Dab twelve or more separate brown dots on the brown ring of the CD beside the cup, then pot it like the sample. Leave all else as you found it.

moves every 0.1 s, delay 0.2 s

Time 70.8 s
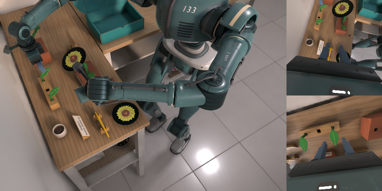C556 R384711430504600503449500586048e423651492 L452677374467576556586500551030e546633342

hold
hold
R499512500500500499497
R498524500500501499496
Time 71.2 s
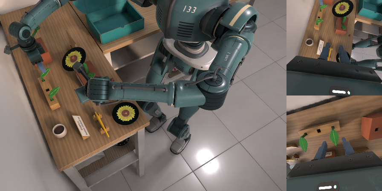C556 R384711430504600502449500586048e423651492 L452677374467576556586500551030e546634342

R498528500
R499524500500500500497
R500514500
hold
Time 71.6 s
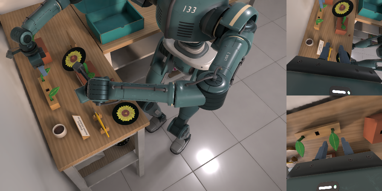C556 R384719430506600502450501587044e424654490 L452677374467576556586500551030e546634342

R500500500
R500500500500500500497
R500500500
R500500500500500500497
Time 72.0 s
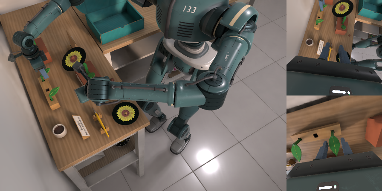C556 R384723430505600502450501586041e424656489 L452677374467576556586500551030e546633342

hold
R500500500500500500497
hold
R500500500500500500497
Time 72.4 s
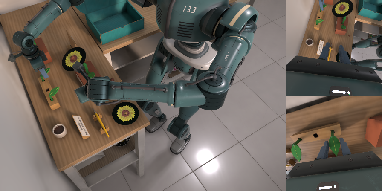C556 R384723430505600502450501586035e424656489 L452677374467576556586500551030e546633342

hold
hold
R500500500500500500497
hold
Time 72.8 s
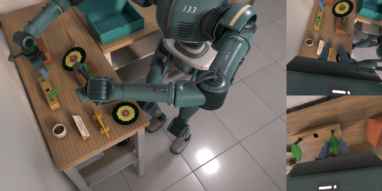C556 R384723430505600502450501586032e424656489 L452677374467576556586500551030e546633342

R500498500
R500487500
R499474501
R497461506500496500497
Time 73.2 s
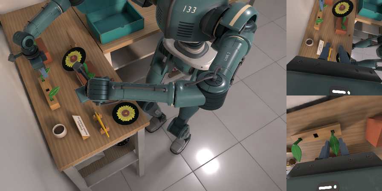C556 R384722430505600502450501586029e424656489 L452677374467576556586500551030e546634342

R494456514500492500508
R489460523500486500500
R486468530501482501500
R484475533501480501500e500486517
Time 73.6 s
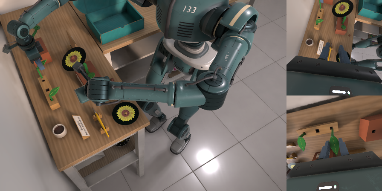C556 R382708433505600502445501583029e423650493 L452677374467576556586500551030e546634342

R484477533501480501500
R484478533501480500500
R484479532501481501500
R484480531501480501500
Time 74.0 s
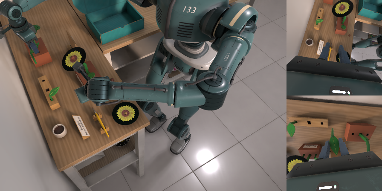C556 R376696446503600504424499565029e424645501 L452677374467576556586500551030e546634342

R485481531501480501500
R485482530501480500500
R486484528501480500500
R486485526501480500500
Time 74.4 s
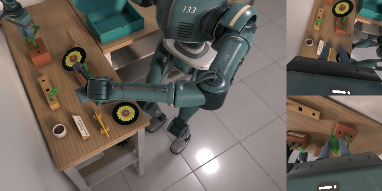C556 R370689457500600505410498544029e425642506 L452677374467576556586500551030e546634342

R487486525501480500500
R488488523500480500500
R489490522500479500500
R489491521501480500500
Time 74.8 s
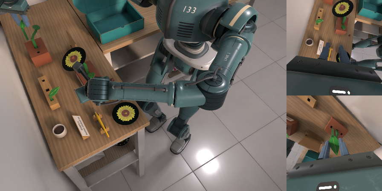C556 R363681470498600506401498514029e425640509 L452677374467576556586500551030e546634342

R489493520501480499500
R490498519501480499500
R490504518501480499500
R490516518501480500500
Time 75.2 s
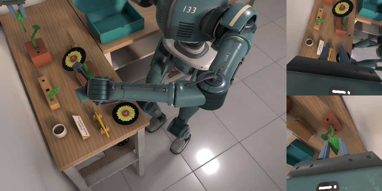C556 R359678479497600505401498484029e426638510 L452677374467576556586500551030e546634342

R491529516501481499500e502505504
R493542513501485499500
R496548509500490500500
R498543504500495500500
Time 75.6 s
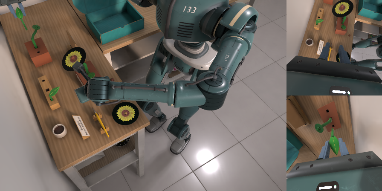C556 R355684486497600506410500457029e426639511 L452677374467576556586500551030e546633342

R499529501
R500515500
hold
hold
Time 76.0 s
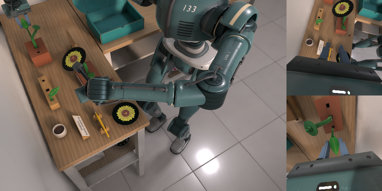C556 R353701489497600506414500449029e426645511 L452677374467576556586500551030e546633342

hold
hold
R499505500
R498510500499499501500
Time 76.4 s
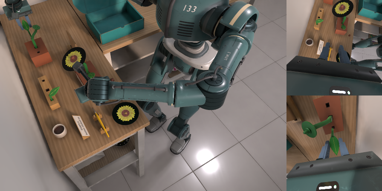C556 R354702489497600506414500449029e426645511 L452677374467576556586500551030e546633342

R499512499
R501510498
R501507498
R500506500
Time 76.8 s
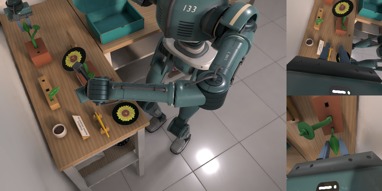C556 R353705489496600505414499448029e426646511 L452677374467576556586500551030e546633342

hold
hold
hold
R500507500
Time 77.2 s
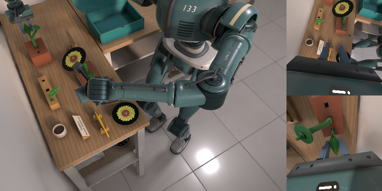C556 R353708488496600505414499448029e426647511 L452677374467576556586500551030e546633342

R500515500
R500518500
R500516500
R500509500
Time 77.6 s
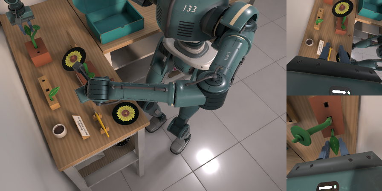C556 R353711488496600505414499448029e426648511 L452677374467576556586500551030e546633342

hold
R500500500
R500500500
R500500500500500500517
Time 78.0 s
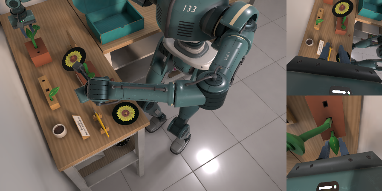C556 R353715488496600505414499449029e426650510 L452677374467576556586500551030e546633342

hold
hold
hold
hold
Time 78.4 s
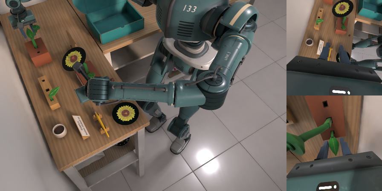C556 R353715488496600505414499448041e426650510 L452677374467576556586500551030e546633342

hold
R500489500
R500476500
R500461499500501500500
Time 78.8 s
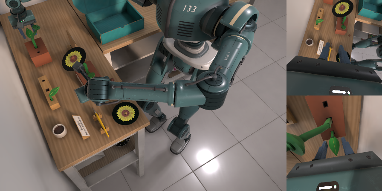C556 R353715488496600505414499448046e426650510 L452677374467576556586500551030e546633342

R502452497500502500500
R504448492499504499500
R507449487499507499503e499481499 Le500500501
R512457478499512500500
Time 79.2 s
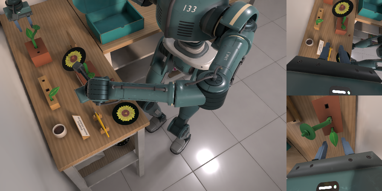C556 R353701488496600505414499449046e426645512 L452677374467576556586500551030e546633342

R516466470498516500500
R518481466497517499500
R519494464497518499500
R520505464497519499500
